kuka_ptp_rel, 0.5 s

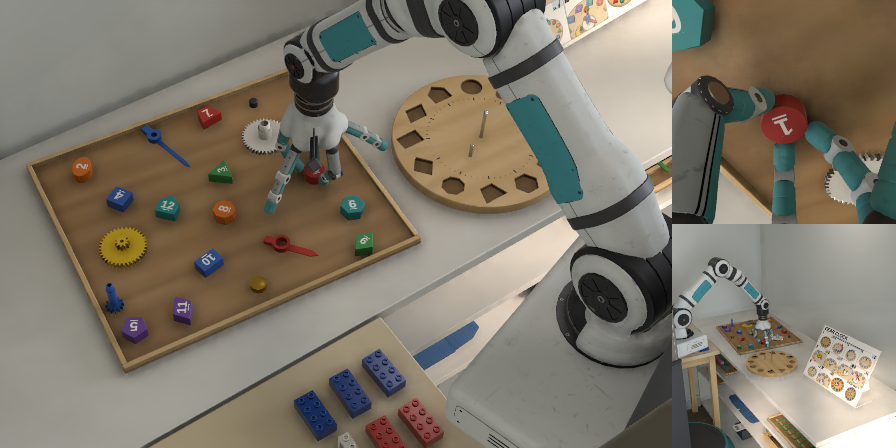R joints 8 43 96 0 41 6, 619 -77 29, 0 0 -100, 97 -24 0, 35, tips 0 -25 147, 113 -36 129, 15 20 147, -15 21 147, -113 -36 129. Torso joints 625. Base. Camera -101 772 1316, 38 -48 -79, -77 -64 2

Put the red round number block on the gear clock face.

PTP_REL {A1 0.00, A2 0.03, A3 -0.05, A4 0.00, A5 0.03, A6 0.00}
GRIP(15.5)
SET_thumb({thumb_x 0.0, thumb_y 12.5, thumb_z -8.1})
SET_index({index_x -5.8, index_y 1.8, index_z 5.0})
SET_middle({middle_x -6.5, middle_y -8.2, middle_z -6.9})
SET_ring({ring_x 6.5, ring_y -8.1, ring_z -6.8})
SET_little({little_x 5.8, little_y 1.8, little_z 5.0})
